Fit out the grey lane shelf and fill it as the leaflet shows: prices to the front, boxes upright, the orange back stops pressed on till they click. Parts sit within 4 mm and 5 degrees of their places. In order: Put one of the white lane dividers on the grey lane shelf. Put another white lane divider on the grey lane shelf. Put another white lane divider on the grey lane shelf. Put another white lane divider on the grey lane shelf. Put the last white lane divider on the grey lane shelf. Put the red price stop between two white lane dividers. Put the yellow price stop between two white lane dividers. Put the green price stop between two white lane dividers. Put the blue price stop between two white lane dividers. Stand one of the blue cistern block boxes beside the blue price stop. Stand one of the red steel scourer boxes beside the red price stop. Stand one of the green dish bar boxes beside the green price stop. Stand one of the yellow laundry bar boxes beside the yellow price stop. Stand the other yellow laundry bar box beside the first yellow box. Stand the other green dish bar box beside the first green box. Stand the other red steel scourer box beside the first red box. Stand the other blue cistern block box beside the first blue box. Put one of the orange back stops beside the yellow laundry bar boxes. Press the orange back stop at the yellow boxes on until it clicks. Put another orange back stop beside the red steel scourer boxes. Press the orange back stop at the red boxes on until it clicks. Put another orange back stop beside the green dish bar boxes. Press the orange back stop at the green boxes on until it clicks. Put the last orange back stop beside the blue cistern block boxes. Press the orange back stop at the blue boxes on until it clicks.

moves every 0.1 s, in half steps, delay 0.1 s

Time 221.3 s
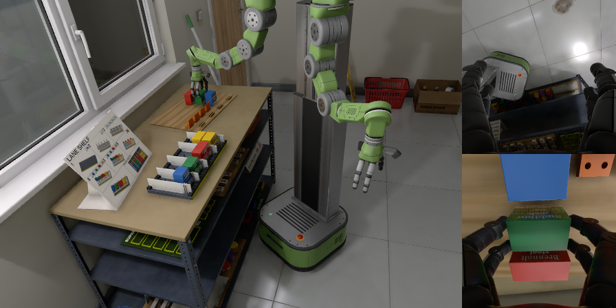C534 R432714760500600500455500411073t519456646i518544647m482544647r482456647e487648705 L604700499500600500436500423126t518574647i518426647m482426647r482574647e587659570

R501390465500498500500
R498402430
R492434396
R489464376498498498500
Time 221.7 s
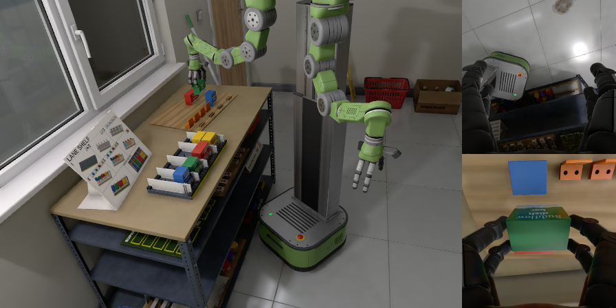C534 R432694753499600501456500410073t519456646i518544647m482544647r482456647e488646701 L604700499500600500436500423126t518574647i518426647m482426647r482574647e587659570

R490486368498496498500
R490494366
R492496366
R492498366498498500500e523508440
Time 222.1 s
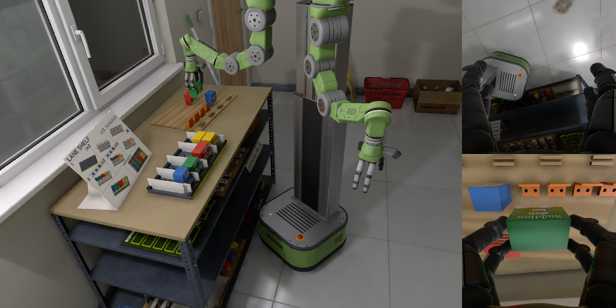C534 R430690727499600501457501410073t519456646i518544647m482544647r482456647e492649687 L604700498500600500436500423126t518574647i518426647m482426647r482574647e587659570

R492496366498496500500
R492496366
R492498366498496498500
R492498366
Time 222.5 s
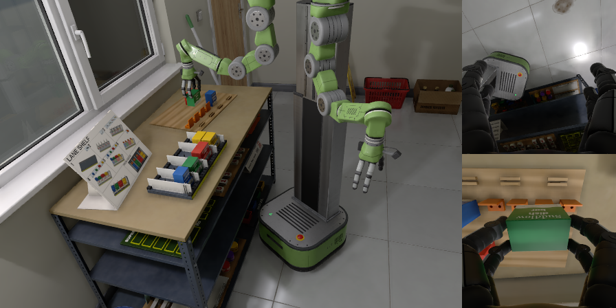C534 R428690699499600501458501409073t519456646i518544647m482544647r482456647e497652675 L604700498500600500436500423126t518574647i518426647m482426647r482574647e587659570

R492498366
R492498368498498500500
R492496368498496500500
R492496368
